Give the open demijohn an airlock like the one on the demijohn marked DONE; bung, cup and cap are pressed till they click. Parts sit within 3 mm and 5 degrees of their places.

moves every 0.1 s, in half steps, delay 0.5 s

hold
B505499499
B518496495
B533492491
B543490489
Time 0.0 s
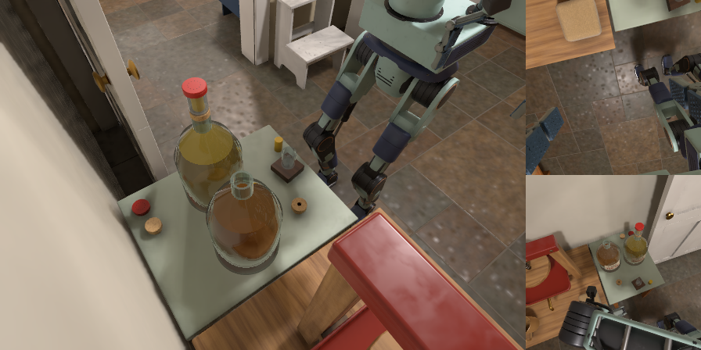C556 R590592356500600500440500580138e593488437

B545489489
B538491491
B522495494
hold
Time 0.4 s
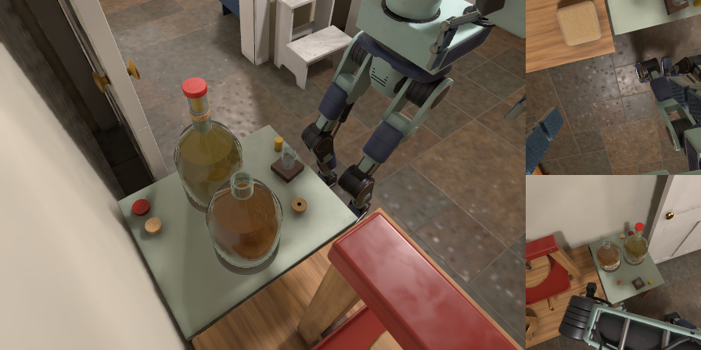C556 R579592353500600500441500581138e586488435

hold
hold
hold
hold
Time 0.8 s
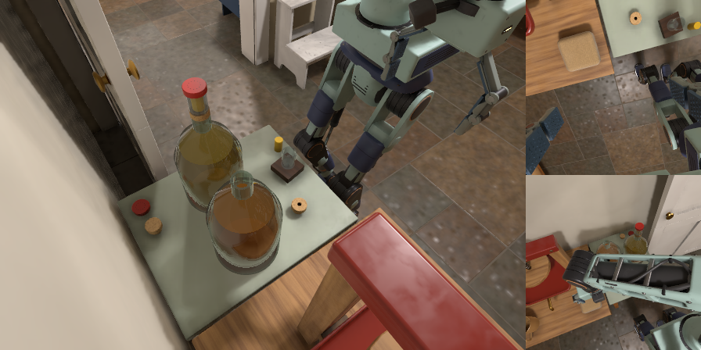C556 R563593348501600500443500582138e570488429

hold
hold
R500508500e500508500
R500522500e500522500
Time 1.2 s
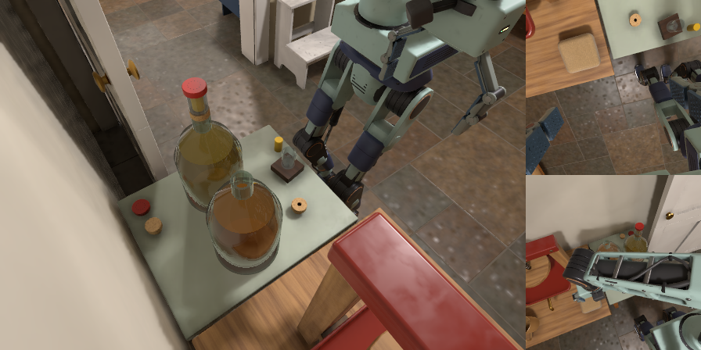C556 R565592348500600500443500582138e571488429

R500538500e500536500
R500550500e499542497
R500552500e497542496
R500546500e499542497
R500538500e502540501
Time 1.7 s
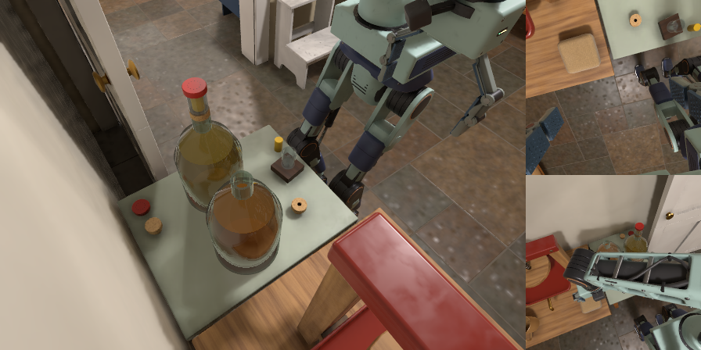C556 R565595348500600500443500582138e571490429

R500538500e501540503
R500538500e499540502
R500532500e501540503
R500516500e502528505
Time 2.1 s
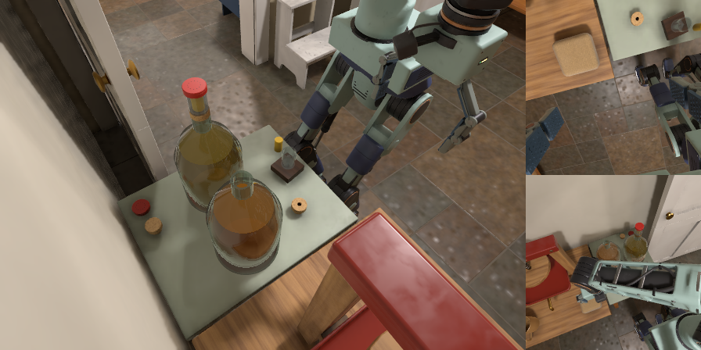C556 R564605348500600500443500582138e570499428

hold
hold
hold
hold
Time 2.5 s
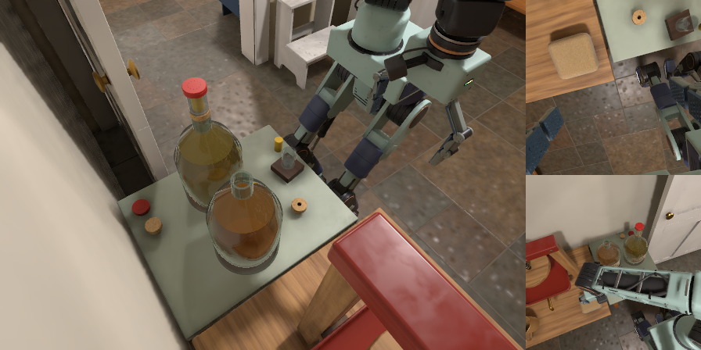C556 R564613348500600500443500582138e571508428

R487518502500490500460
R472538506500480500460
R460554508500474500460
R455562508500468500460
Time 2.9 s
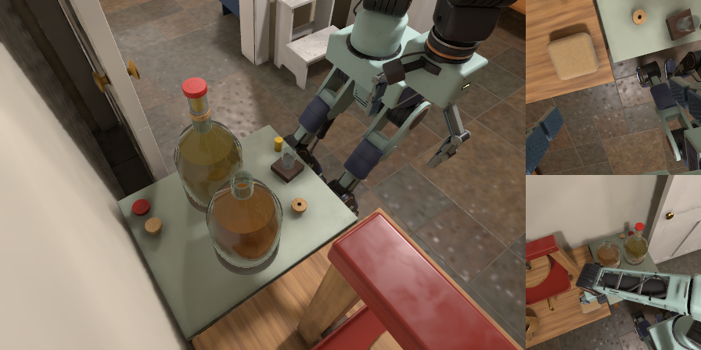C556 R564614348500600500443500582138e571509429

R454566510500466500460
R452566509500466500460
R454564510499466502473
R456562511499466502500
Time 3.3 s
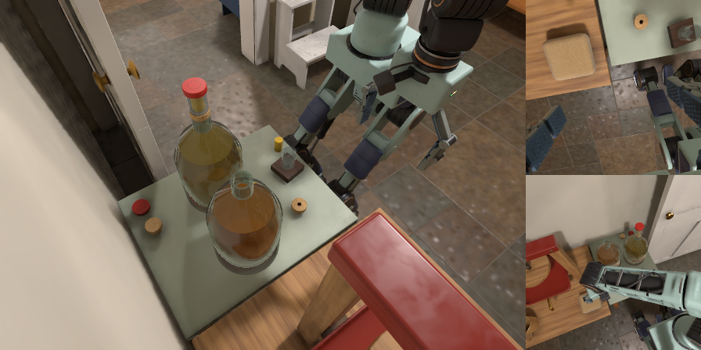C556 R559621349500600500433500574120e568510426

R457560509499466502500
R460556508500466500500
R465552507500466500500
R468548506499466502500
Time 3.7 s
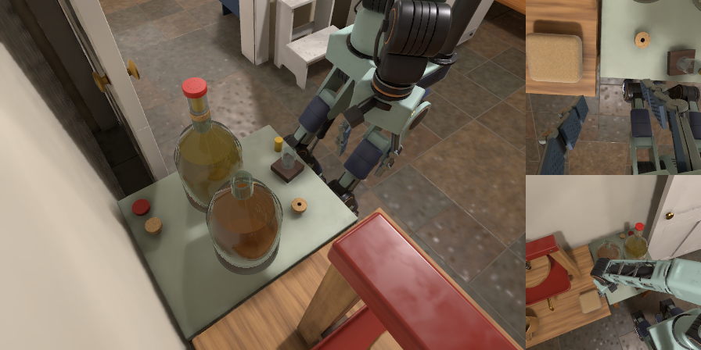C556 R549635351500600501416500555065e562513420

R472546506499468502500
R474544507500468500500
R469546507500470500500
R468554506499474502500
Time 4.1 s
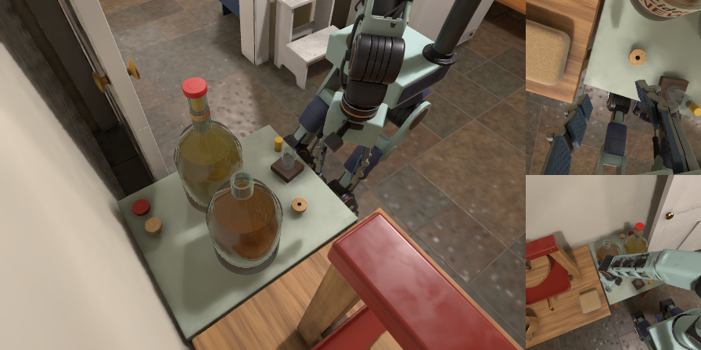C556 R540648353501600501405500531065e554517415

R463570506499484502500
R462580507
R472572506
R484554505
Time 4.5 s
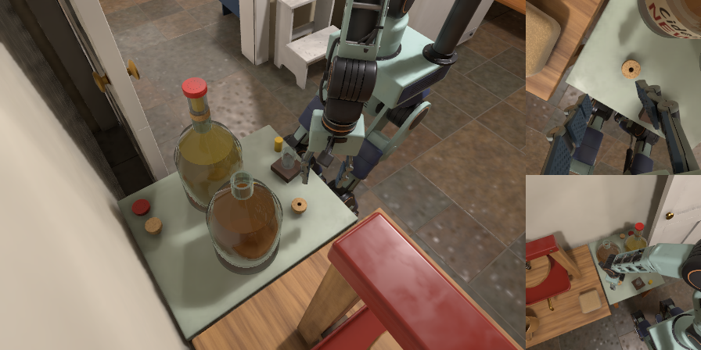C556 R534658354501600501400501507065e547521410

R493530501
hold
hold
R502498501
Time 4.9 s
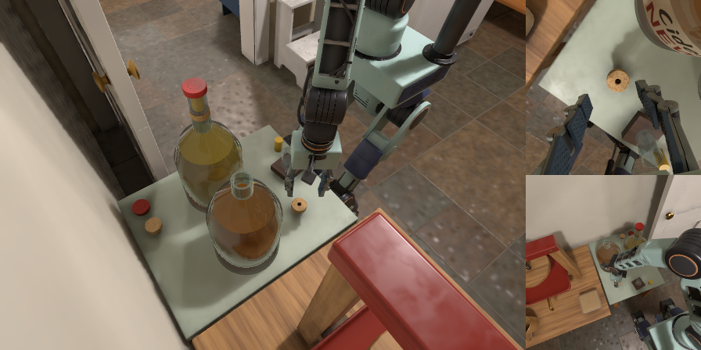C556 R527673355500600501400500500065e539530403

R502502501
R500518500
R500534500
R501540498
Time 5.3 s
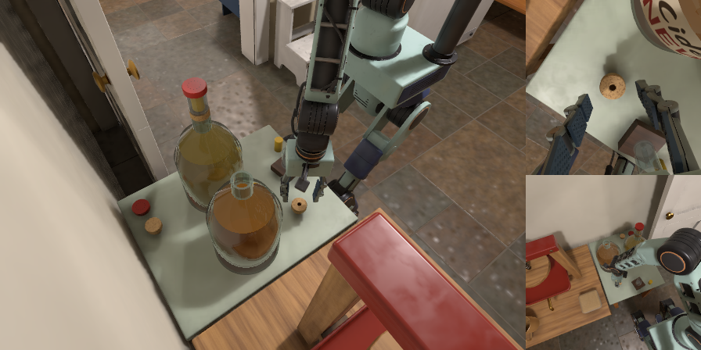C556 R526677356500600500400500500065e537532401

R500534500
R500524500
R500516500
hold
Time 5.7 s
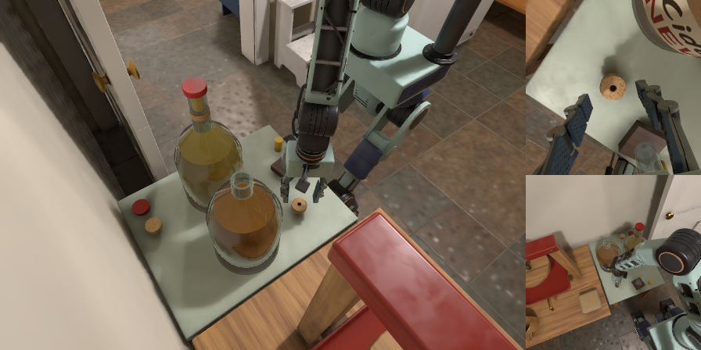C556 R526681356500600500400500500065e537535398

R500502500
hold
R500500500500500500460
R500500500500500500460
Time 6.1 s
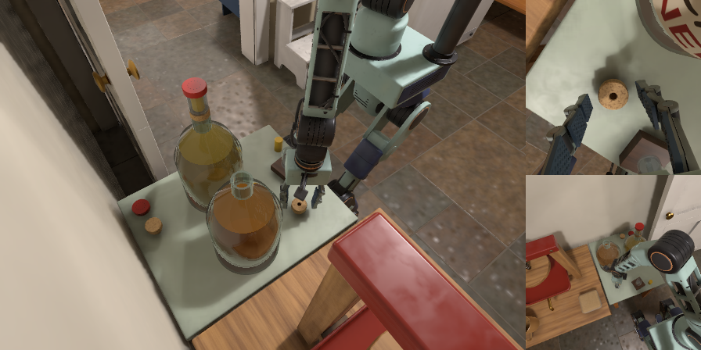C556 R526687355500600500400500500065e536538395

R500500500500500500460
R500500500500500500460
R500500500500500500460
R500500500500500500490
R500500500500500500490
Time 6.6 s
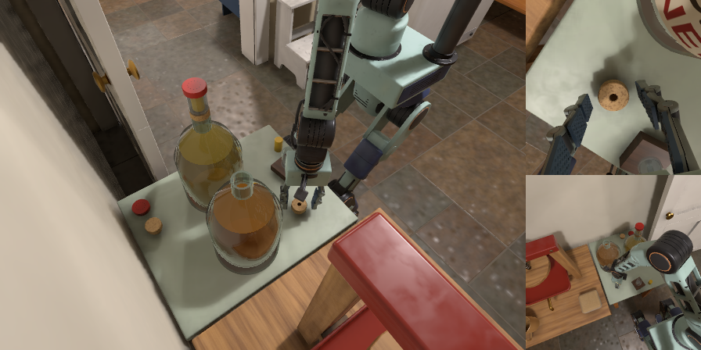C556 R526687355500600500400500500058e536539395

R500500500500500500490
hold
hold
hold
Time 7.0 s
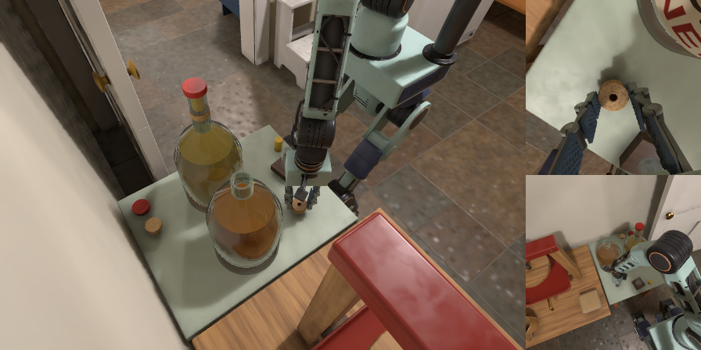C556 R526687355500600500400500500041e536539395

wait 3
R500468500
R500434500
R501408503
R502400501500500500500
R500394500
R500394500502500501500
R498392499
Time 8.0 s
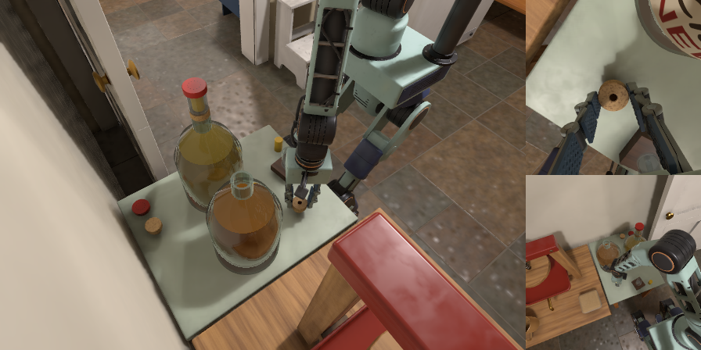C556 R526680355499600500400499500040e537534399

R496394495502500501500
R489394490
R485394485502500501500
R478398477501500503500
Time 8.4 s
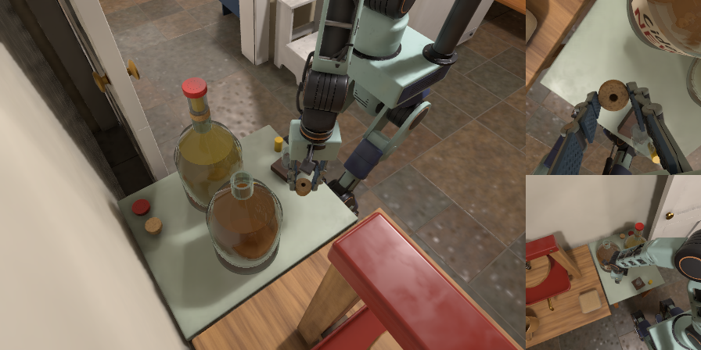C556 R526657355499600499400499500040e544522412

R468402470500500504500
R458412460500500509500
R446424452501500512500
R434438441502500514500
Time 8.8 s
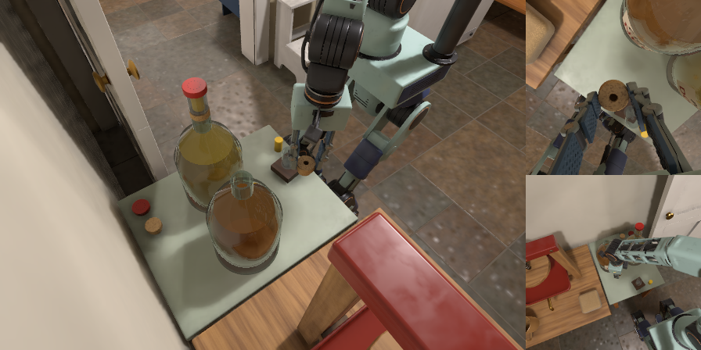C556 R524634354498600500400498500040e552515422

R427452433501500516500
R424462429500500518500
R427468433498500517500
R438474443498500512500
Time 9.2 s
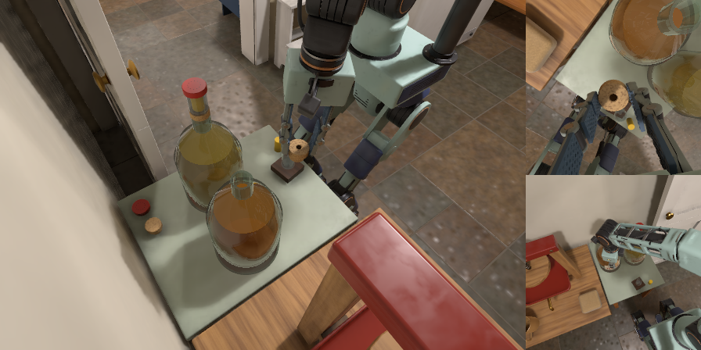C556 R516615346492600500400492500040e553514422

R452482457499500506500
R476492476
R490498493
R498498499
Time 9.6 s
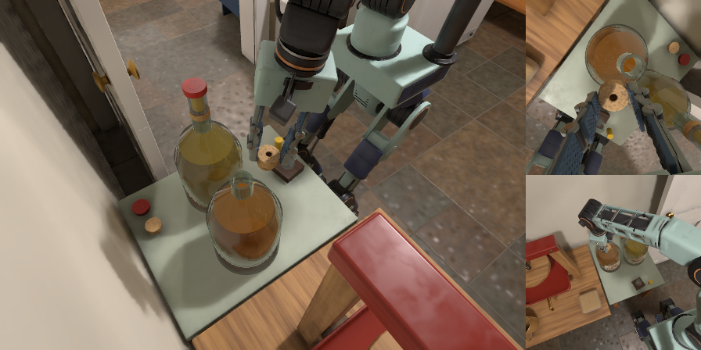C556 R500605331481598500402481500040e547521411

hold
R499502502
R500514509
R499526515
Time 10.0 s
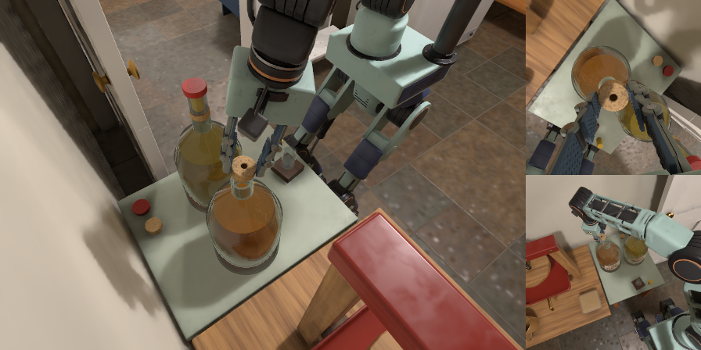C556 R494603325478598500402478500040e543525406

R499532520
R499532520
R500528513
R500520504
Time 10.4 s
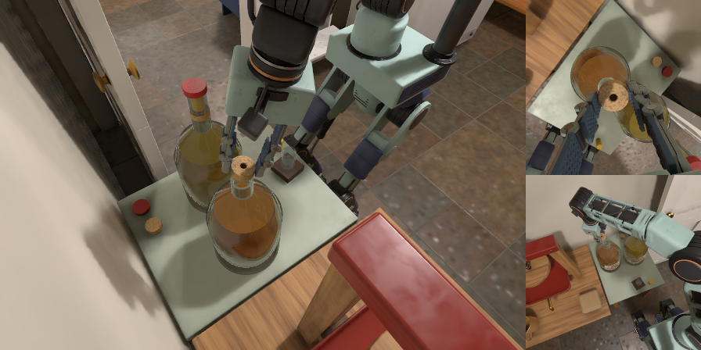C556 R494605327478598500402478500040e544525407

R500514500
R501510498
R501508498499500497500
R501504498499500493500
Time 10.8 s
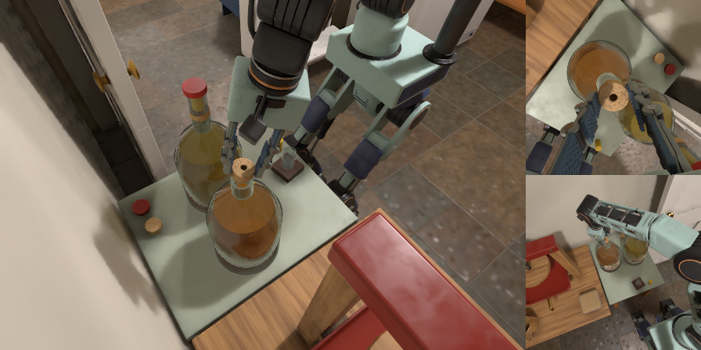C556 R494611330478598500402478500040e544524409

R497502501499500484500
R494502499500500478500
R491504500500500475500
R491504500499498477500
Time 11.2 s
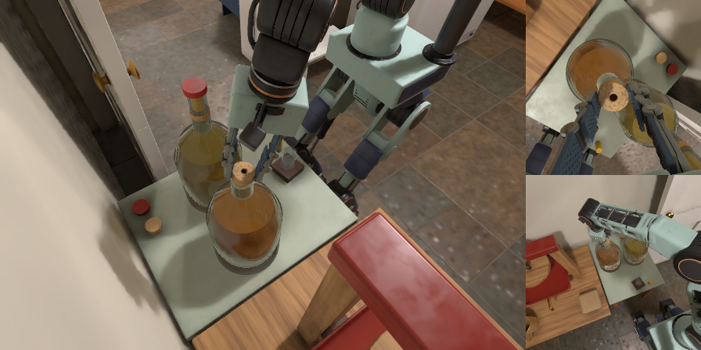C556 R494613330479598500402479500040e543524408

R493502501499498484500
hold
hold
hold
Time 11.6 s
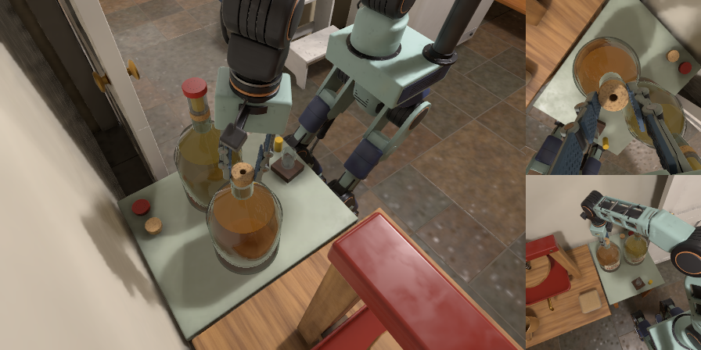C556 R492614330493600500400493500040e537529407

R500508500
R500514500
R500518500
R500516500
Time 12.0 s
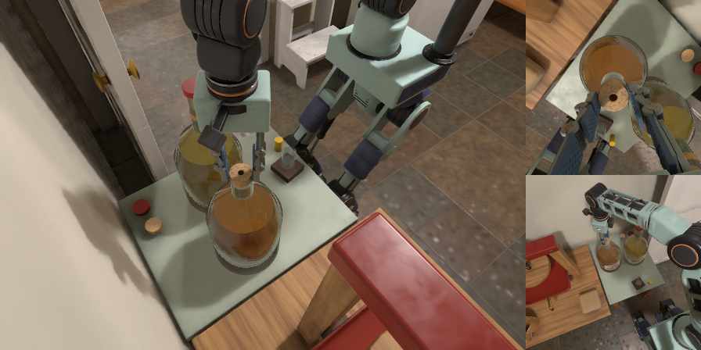C556 R491614330501600500400501499040e533531406

R500518500
R500524500
R500528500
R500528500
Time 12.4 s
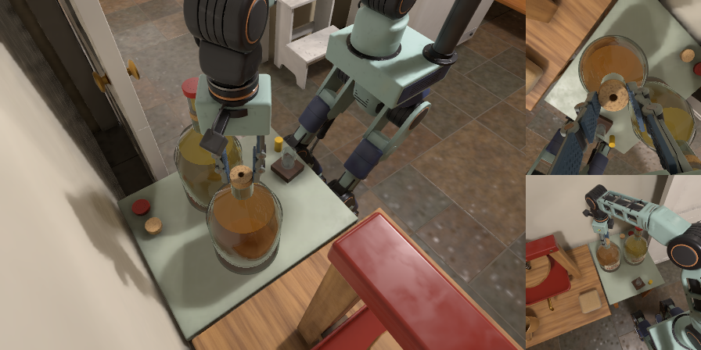C556 R492616330500600500400500499040e533531406

hold
R499520502503500499490
R499520502502502501490
R499518502502502501490
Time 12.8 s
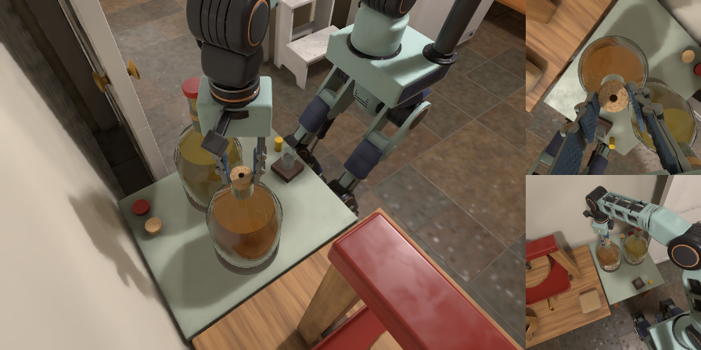C556 R492617330500600499400500500041e533531406

hold
hold
R499512502
R499506502
R499500502
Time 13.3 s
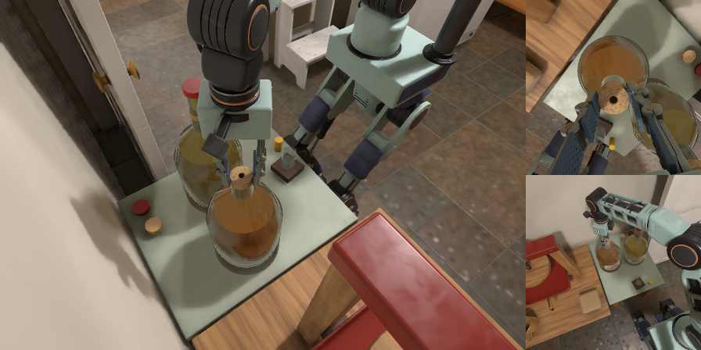C556 R492618330500600499400500500040e533532406

R499496502
hold
R499494502500500500500
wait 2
R499496502500500500520
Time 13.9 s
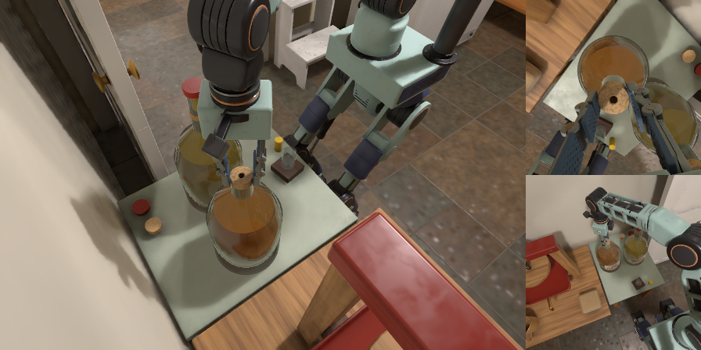C556 R492618329500600500400500500040e533531406

hold
hold
R501500498
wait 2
R500496500
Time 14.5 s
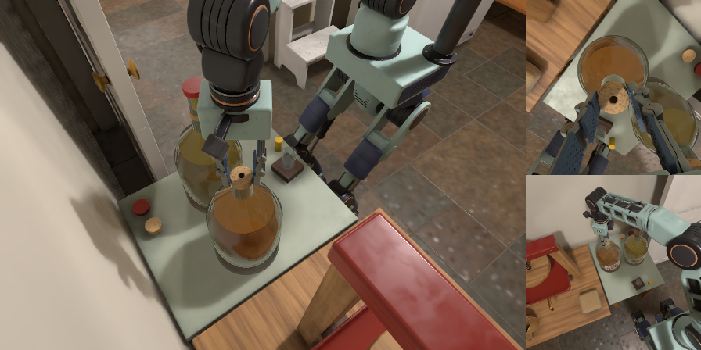C556 R491617330500600500400500500048e533531406

R501470503
R503446506500500500496
R516446531
R527468557
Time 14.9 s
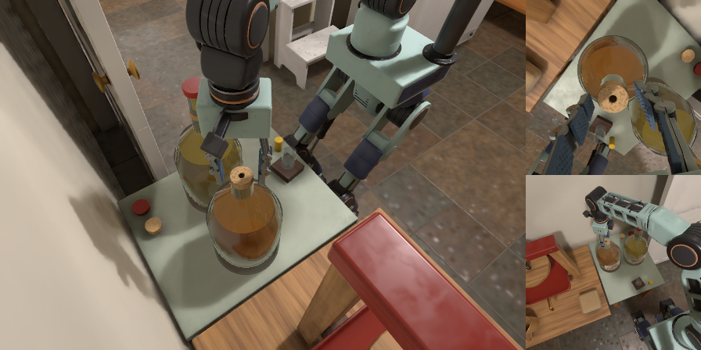C556 R491617330500600500400500500060e533531406

R534506572
R537542576
R536562578
R536562578
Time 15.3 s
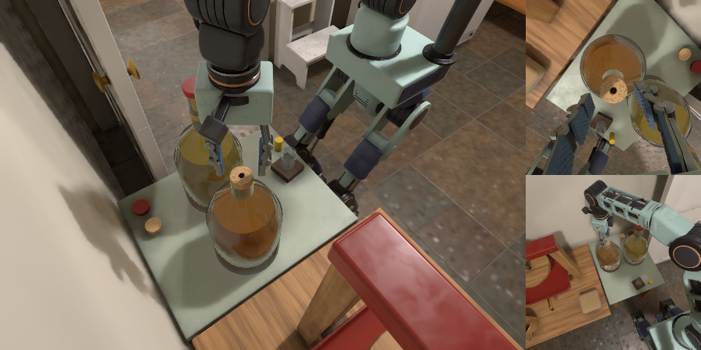C556 R493608332500600500400500500056e536528409

R539560577
R537562576
R537564576
R535564575
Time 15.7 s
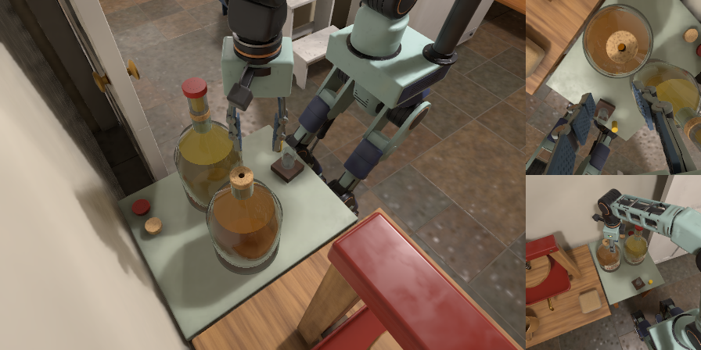C556 R500615348500600499400500500056e543518421

R533568571
R533572567
R530578563
R528582558
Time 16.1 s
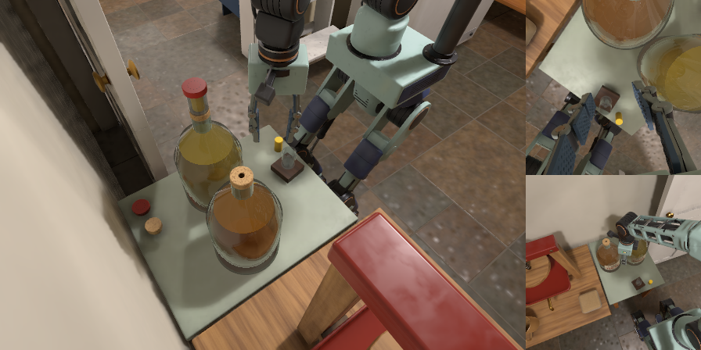C556 R508628365500600499400500500056e550513429

R524588549
R518588539
R512576524
R505558512
